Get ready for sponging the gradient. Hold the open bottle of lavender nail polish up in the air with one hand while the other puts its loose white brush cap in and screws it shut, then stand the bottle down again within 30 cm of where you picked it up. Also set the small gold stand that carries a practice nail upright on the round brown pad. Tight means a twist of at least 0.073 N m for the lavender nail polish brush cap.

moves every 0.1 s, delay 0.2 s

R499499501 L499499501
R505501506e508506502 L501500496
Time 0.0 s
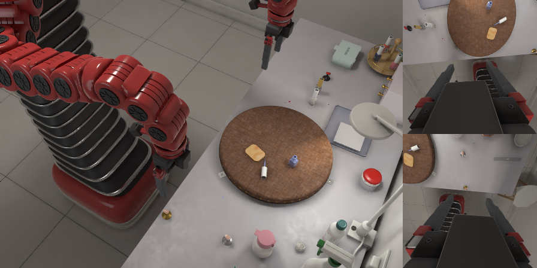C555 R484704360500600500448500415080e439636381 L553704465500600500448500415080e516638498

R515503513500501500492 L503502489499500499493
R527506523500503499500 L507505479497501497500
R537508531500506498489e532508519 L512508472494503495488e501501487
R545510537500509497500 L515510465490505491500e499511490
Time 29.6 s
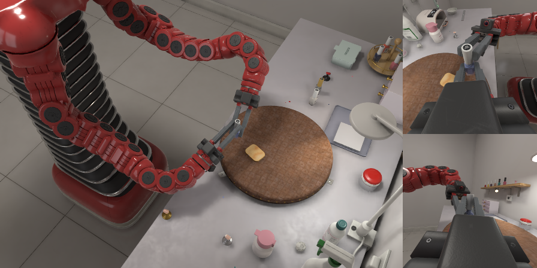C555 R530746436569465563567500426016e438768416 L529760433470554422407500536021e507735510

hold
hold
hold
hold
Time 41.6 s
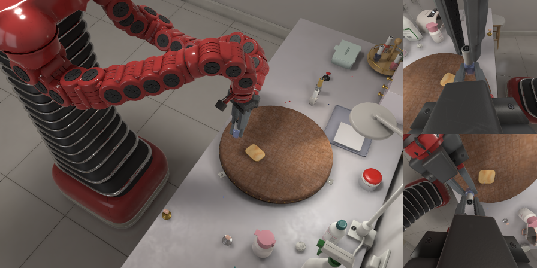C555 R529748435500600501557501418017e480683433 L529760433470554422407500536021e507735509

hold
R499499500500505499496
R499499500500516499500
R499499499500531500500
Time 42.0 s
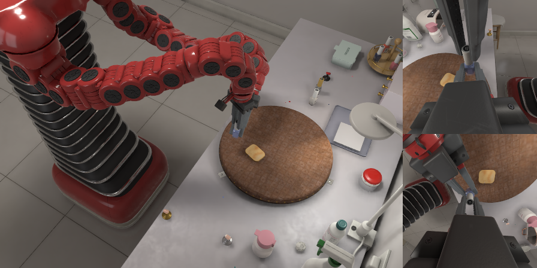C555 R529748435500600501557501418016e480683433 L529760433470554422407500536021e507735509

R498498499500546500500
R499498499500556500500
R499499499500562500500e501501500
R499499499500564500500
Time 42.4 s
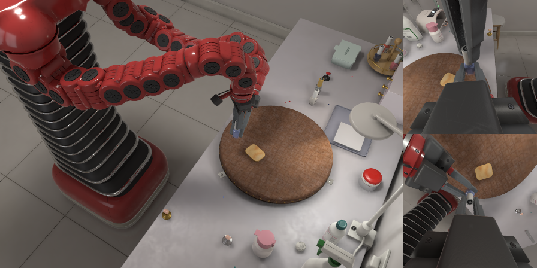C555 R529748435500600501523501403016e480683433 L529760433470554422407500536021e507735509

R499499499500565500500
R499499499500565500500
R499498498500565500500
R498498498500565500500
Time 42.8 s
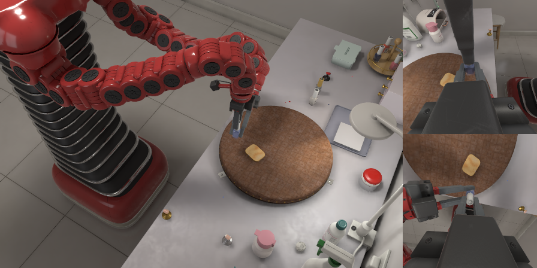C555 R529748435500600501452501412016e480683433 L529760433470555422407500536021e508735509

R498499498500565500500e501500499
R498499498500565500500
R498499498500565500500
R498499498500565500500
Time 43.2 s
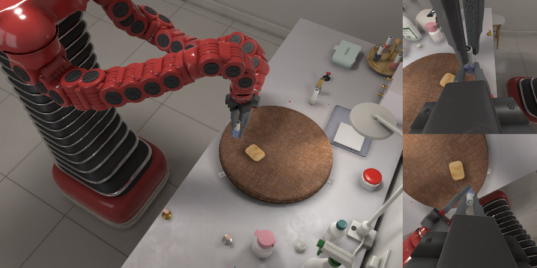C555 R529748435500600501405500469016e480684433 L529760432470555422407500536021e508734509

R498498498500564500500
R498498498500561501500e503497502
R498499498500552501500e501492500
R498499498500542501500e499483499
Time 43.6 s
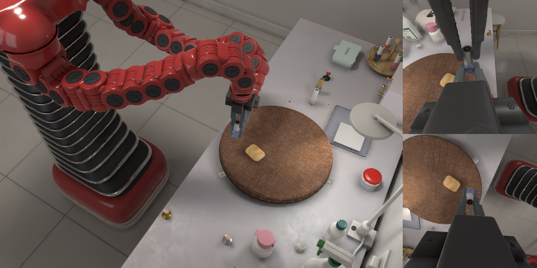C555 R529748435501600501409500542016e480686433 L528760432470555422407500537021e507734509

R497498498500526500500
R497498498
hold
hold
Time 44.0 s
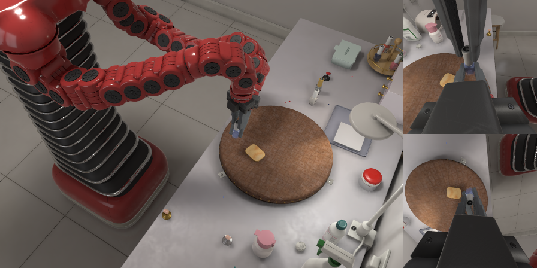C555 R529748435500600501436500577016e480683433 L528760433469554422407500537021e508735509

R498499499500501500516
hold
hold
hold
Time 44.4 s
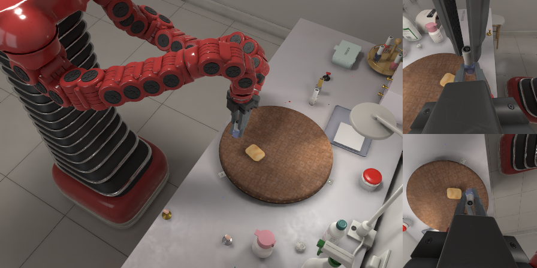C555 R529748435500600501437500578027e480683433 L529760433470555422407500536021e508735509

hold
R498495499 L499502500
R497489498 L500509500
R495487491503499497500e492496483 L504514501500499500500
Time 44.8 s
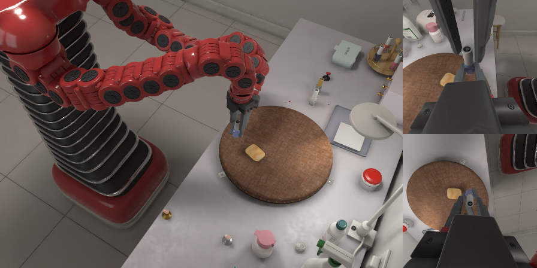C555 R529748435500600501438500578032e480683433 L529760433470554422407500536021e507735509

R490490482508497494500e484510462 L510516502500498500500
R485497472513495491504 L517515503500496500500
R478504463516493489500 L526513504501494499500
R473509456518492487505 L533512507501491499500
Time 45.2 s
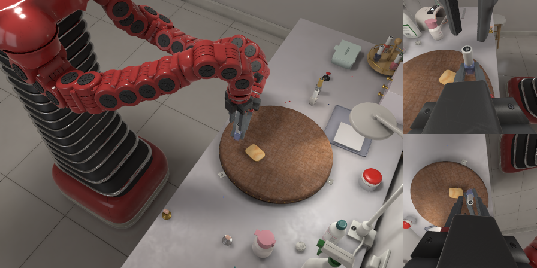C555 R528745431504600505436499577032e477682428 L531765433470554421407500536021e508737510

R469511451518492487500 L542509508500490499500
R465513448517493487500 L547507510500489499500
R463515448514494489500e440509436 L549507510500489500500
R461517449513495490500e439503440 L548505510500489499500e518487507
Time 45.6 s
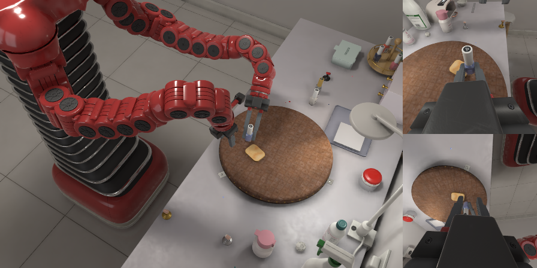C555 R519748417517596524429495571032e463696406 L542770435477554419404499527021e514735515

R457519449511496491500e441503446 L543505508500489499500e520487503
R455519451511496490500e445515453 L535507507500490499500e515491501
R455519452510496490500 L527509505
R454519455510496490500e451519461 L518512504500496499500e507495496
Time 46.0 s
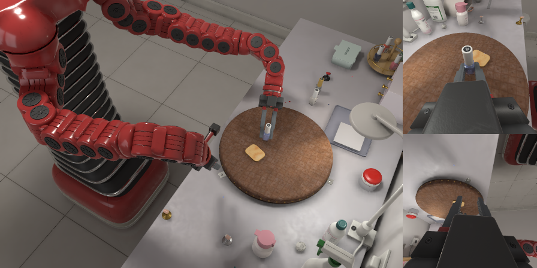C555 R507754400526588539425494565037e443699387 L558773438486554417401499516021e522731518

R453520458510496491500e453517464 L508512502e506500494
R451522460510496491500e454514465 L504509501e504502494
R450523463510496490500e456514467
R450525466510496489500e459511468
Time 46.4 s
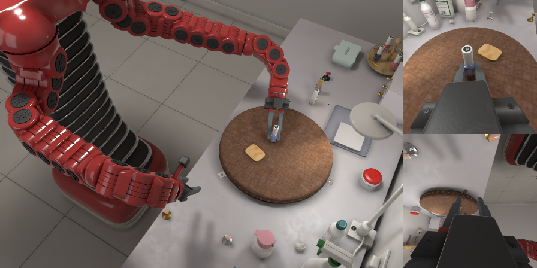C555 R491761385534580550421495561037e426706374 L564777439490554416401500511021e526729517

R453526471509497490500e466509471 Le501497498
R459525477507497492500e471512476
R468524485505498494500e481517484 Le501497499
R478521491e489513489
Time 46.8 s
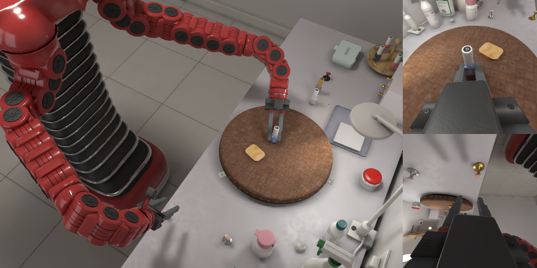C555 R475770373541568560418499557037e410711364 L564778439491554416401500511021e526730516

R488514496e497507494 Le500502499
Re500501497
R498501501
hold
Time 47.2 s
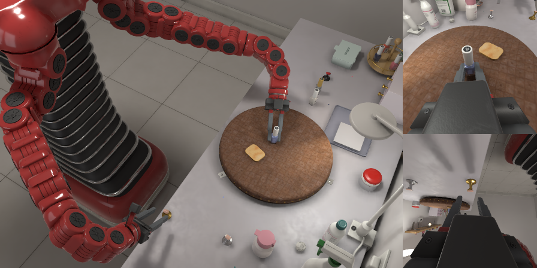C555 R468777370543564563417500556037e404715359 L564778439491554416401500511021e526729516

hold
hold
hold
hold
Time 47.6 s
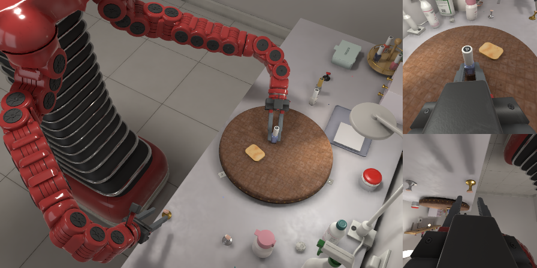C555 R468777370543565563417500556037e405715359 L564778439491554416401500511021e526730516

R501498502
hold
hold
hold
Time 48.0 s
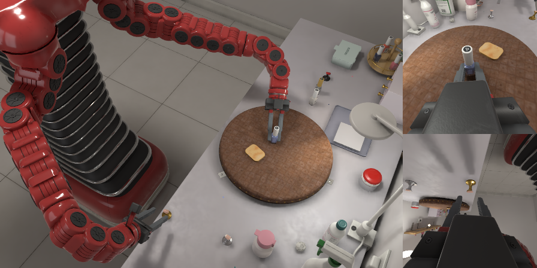C555 R468777370543565563417500556037e405715359 L564778439491554416401500511021e526730516

hold
R501503504 L498499501500500500525
R503507508501499499500
R505512511
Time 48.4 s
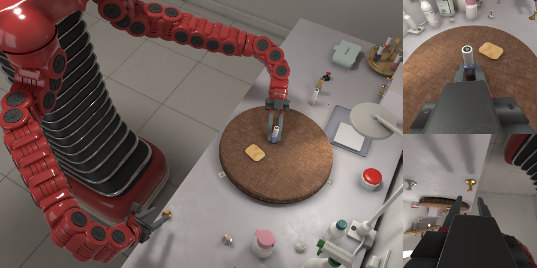C555 R468777370543565563417500556037e405715359 L564778439491554416401500511021e526730516

R507514512 L499498502
R507515511 L500495506
R506514511 L500490513
R505512509 L501483523
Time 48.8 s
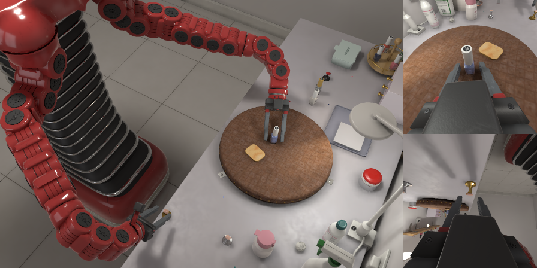C555 R470781373543564564417500555037e406718360 L564778439491554416401500511046e526730516

R504509508 L501477532
R503506506 L501471538e500493528
R502504504 L502469541e501488530
R501502502 L502469538
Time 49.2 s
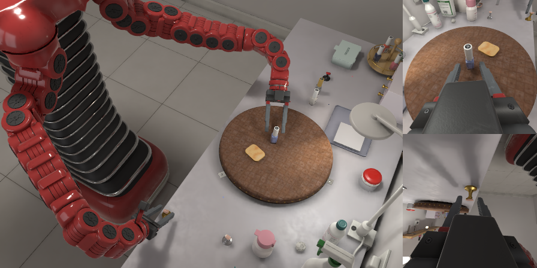C555 R472785376543564564417500555037e408721362 L565772447491555417401500511046e525730521

L501473531
L500482519
R499499501
hold
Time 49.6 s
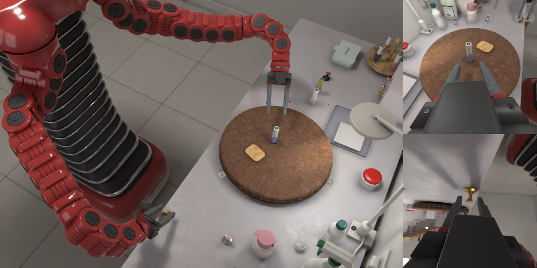C555 R473786377543564564417500555037e409721362 L566763459491554417401500510046e525728531

R499499501500500500472
hold
hold
hold
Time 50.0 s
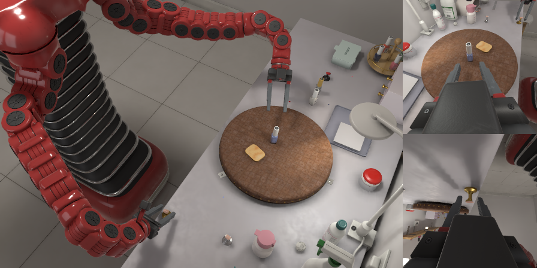C555 R473787377543564564417500555033e409721362 L567762460491554416401500511046e525726532

hold
hold
hold
hold
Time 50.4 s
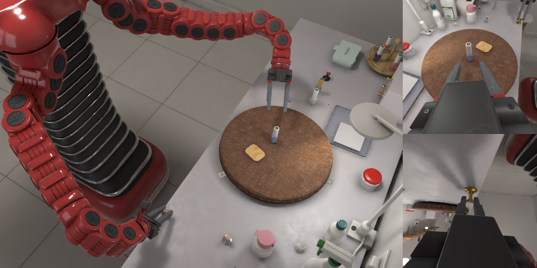C555 R473787377543564564417500555017e409721362 L567762460491554416401500511046e525726532

R501491501
R503484503
R509476507
R516473512
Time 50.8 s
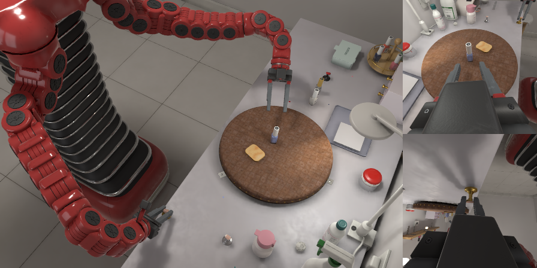C555 R473786377543564564417500555017e409721362 L567762460491554416401500511046e525726532

R525472518
R532473524
R539476531
R544478536
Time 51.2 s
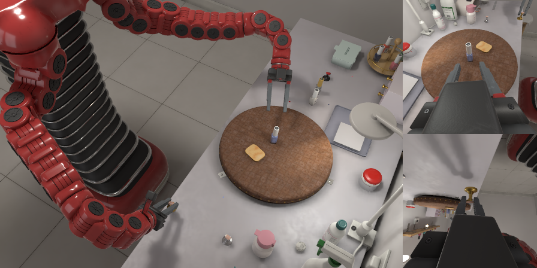C555 R479777381542564564417500555017e411715364 L566762460491554416401500511046e525726532

R547482540
R548485542
R547487544
R547490546
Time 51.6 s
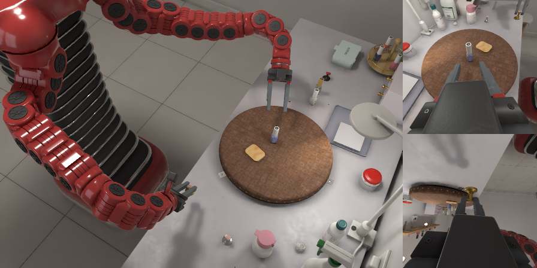C555 R494770393542564564417500555017e421711370 L567762460491554416401500511046e525726532

R546492547
R545494549
R545496549
R544498549
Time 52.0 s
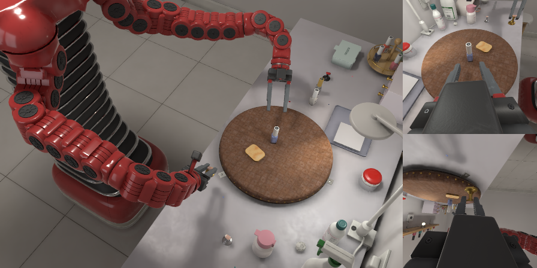C555 R510767408542564564416500555017e434709378 L567762460491554416401500511046e525726532

R543500550
R542502549500501499500
R539504547
R535507544
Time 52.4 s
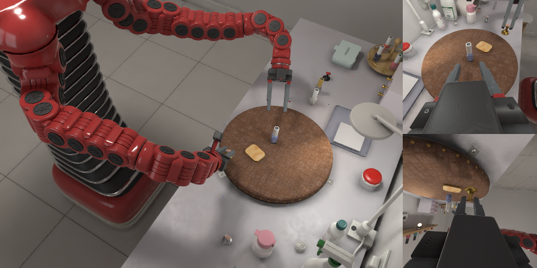C555 R526767424542564565416499555017e448709388 L567762460491554416401500511046e525726532

R530509537
R525511532 L498498500
R519512525
R514513519
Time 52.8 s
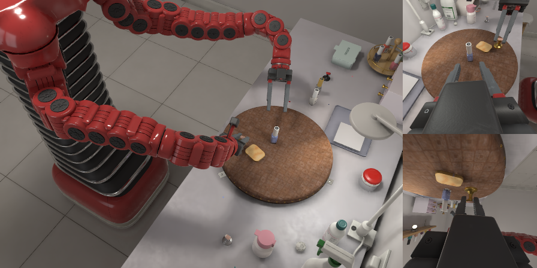C555 R538769439542564565416500555017e460710398 L567762460491554416401500511046e525726532

R508512511
R504510506
R501506502
hold
